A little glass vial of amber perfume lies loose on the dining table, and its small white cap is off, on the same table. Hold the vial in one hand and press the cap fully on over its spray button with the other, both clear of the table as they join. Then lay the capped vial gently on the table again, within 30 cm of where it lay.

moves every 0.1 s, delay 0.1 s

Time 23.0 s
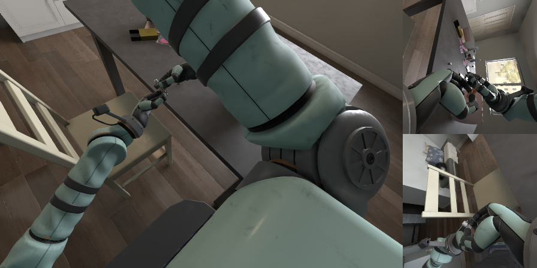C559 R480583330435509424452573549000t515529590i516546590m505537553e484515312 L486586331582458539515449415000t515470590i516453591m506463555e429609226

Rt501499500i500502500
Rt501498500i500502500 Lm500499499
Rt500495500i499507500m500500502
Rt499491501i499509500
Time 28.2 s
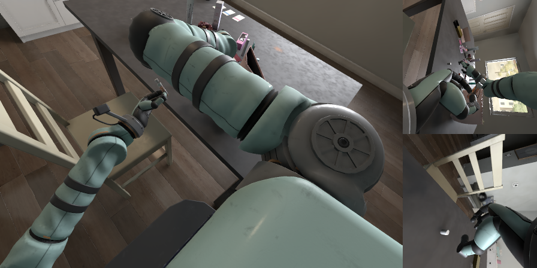C559 R494616388479582553405497468020t514516590i514563591m505536563e485550323 L487586331582458539515450415001t516471590i516454592m506462552e429609226

R500517507507494501500e507525503
R499518506504497501500e505528500
R498518504502499500500
R498513502
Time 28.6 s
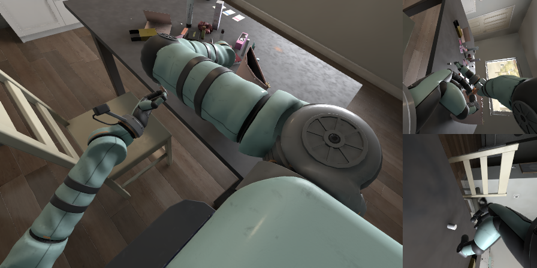C559 R494625391474577558408500460020t514516590i514563591m505536563e487560324 L487586331582458539515450415001t516471590i516454592m506462552e429609226

R499507501
hold
hold
hold
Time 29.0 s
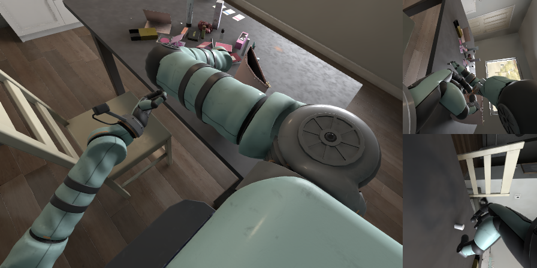C559 R493627392474577559408500460020t514516590i514563591m505536563e488561324 L487585331582458539515450415001t516471590i516454592m506462552e429609226

L499501500499500502500
R500499499t500502500i500497500 L498504501498500504500
R499500499i500498500 L496508502497500506500
R498501499t501509498i502491497m500500498 L495512504495499509500
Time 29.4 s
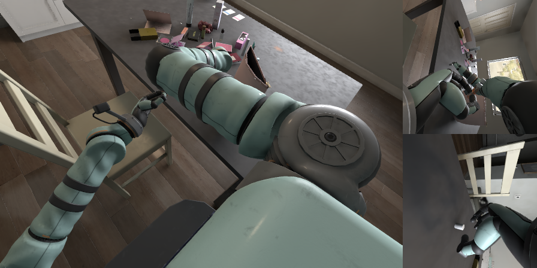C559 R493628392474577559408500460018t514517590i514561591m505536563e488562324 L486588332584464540518448416001t516471590i516454592m506462552e428608227

R496504500t500504500i500497500m499500500 L494517505493499512500
R494507502t501506499i501494498m500500499 L493520506492499513500
R494508502t500497501i499501502m500500501 L492521507491499514500
R495507502t500499500i500497500 L492520508491499515500
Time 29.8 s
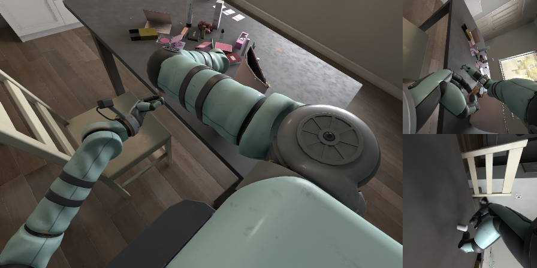C559 R491632393474577559408500460010t514523590i515556590m505536562e489564324 L483598335588486545530443423001t516471590i516454592m506462552e427606229

R496506502t500506498i501492498m500500498 L493520508491499515500
R497505502t500500501i500502501m500500501 L493520507491499514500t501490495i502510494e495486513
R498502501i499504501m500500501 L494517506492499512500i502509494e496487512
R499500500 L494514505494500511500i502510494
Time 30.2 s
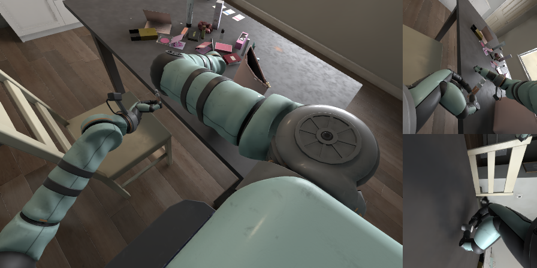C559 R489635395474577559408500460009t514523590i515555591m505536562e490566324 L479609339588510546543441431001t515471590i516454592m506462552e426601234

L496510503496500508500t501491496i502509495
L498505501497499505500
Rt500499500
hold
